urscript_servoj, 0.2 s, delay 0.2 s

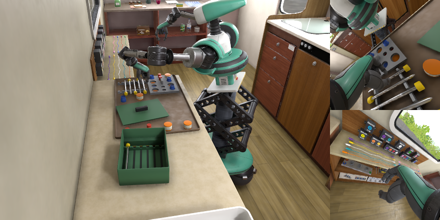R joints 106 66 -73 112 76 -77 37, 558 -233 179, 0 1 -100, 99 17 0, 30, tips 15 25 124, 24 69 125, 7 69 125, -10 40 66, -21 39 60. L joints -54 126 57 91 137 -93 -118, 455 252 51, 0 0 -100, 83 56 -1, 5, tips 15 -32 124, 16 -61 126, 7 -44 74, -10 -40 66, -22 -39 59. Torso joints 154. Base. Camera -276 1524 779, 35 -77 -54, -91 -42 0
servoj([1.8477, 1.1530, -1.2742, 1.9555, 1.3268, -1.3383, 0.6411]) # right
rq_move(177) # right
set_thumb([0.015, 0.025, 0.124]) # right
set_index([0.024, 0.069, 0.125]) # right
set_middle([0.007, 0.069, 0.125]) # right
set_ring([-0.010, 0.040, 0.066]) # right
set_little([-0.021, 0.039, 0.060]) # right
servoj([-0.9360, 2.2027, 1.0002, 1.5882, 2.3848, -1.6175, -2.0594]) # left
rq_move(242) # left
set_thumb([0.015, -0.032, 0.124]) # left
set_index([0.016, -0.061, 0.126]) # left
set_middle([0.007, -0.044, 0.074]) # left
set_ring([-0.010, -0.040, 0.066]) # left
set_little([-0.022, -0.039, 0.059]) # left
set_torso([0.154])
set_base([0.000, 0.000, 0.0000])

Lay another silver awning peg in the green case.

rq_move(176) # right
set_thumb([0.015, 0.024, 0.124]) # right
servoj([-0.9395, 2.1945, 0.9968, 1.5873, 2.3809, -1.6105, -2.0613]) # left
set_index([0.015, -0.061, 0.126]) # left
set_middle([0.006, -0.043, 0.074]) # left
set_little([-0.022, -0.039, 0.060]) # left
set_base([0.000, 0.000, -0.0002])
